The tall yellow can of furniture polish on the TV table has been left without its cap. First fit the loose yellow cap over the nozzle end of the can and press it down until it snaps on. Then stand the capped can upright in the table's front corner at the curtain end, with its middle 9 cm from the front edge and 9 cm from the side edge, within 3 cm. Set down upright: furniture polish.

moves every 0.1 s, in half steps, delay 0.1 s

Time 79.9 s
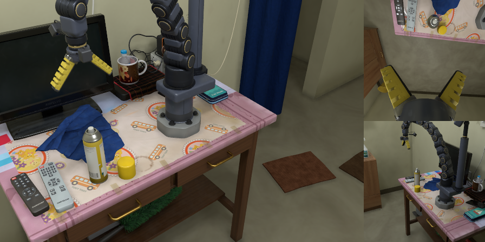C535 R440609445500600501579499561088e464552485

hold
R503512505
R507532514500498500500
R512554524500496500500
R516576533500494500500
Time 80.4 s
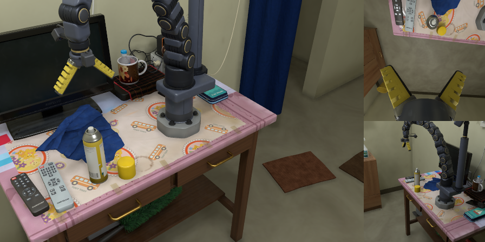C535 R442616448500600501578499562088e465553487

R521592539500492500500
R524602542500490500500
R524606544499488502500
R521604545499488502500
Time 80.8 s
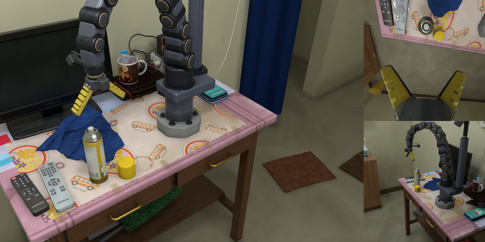C535 R446638457500600501573500568088e465558490

R522606543500488500500
R522606543500486500500
R522606541498488499500
R521608539498490499500
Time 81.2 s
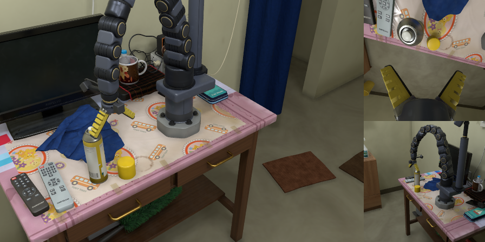C535 R451662466500600500566500575088e462570487

R519606536500492500500
R516600533500492500500
R512582524
R507564514
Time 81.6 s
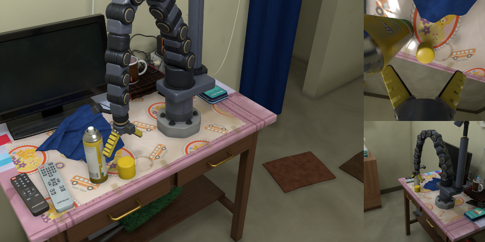C535 R455683473501600500562500578088e458586480

R503538505
hold
hold
R498500499
